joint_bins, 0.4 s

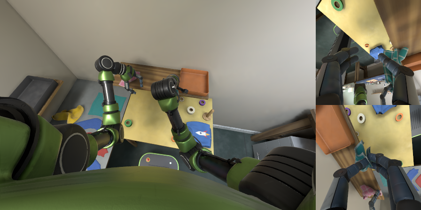R joints -41 11 127 -48 -97 -143, 483 -21 473, 27 -9 -96, -90 32 -29, 0, tips 0 -7 142, 12 5 144, -12 6 144. L joints 14 14 111 52 -103 155, 516 195 422, -17 -37 -91, 74 -65 13, 45, tips 0 32 146, 12 -31 147, -12 -31 147. Torso joints 840. Base. Camera 97 10 1046, 45 6 -89, 13 -99 0

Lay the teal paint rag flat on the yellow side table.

108 108 149 106 127 134 0 128 128 128 128 128 128 128 128 128 144 111 118 145 133 142 101 128 129 128 128 127 128 128 127 128 128 128 128 128
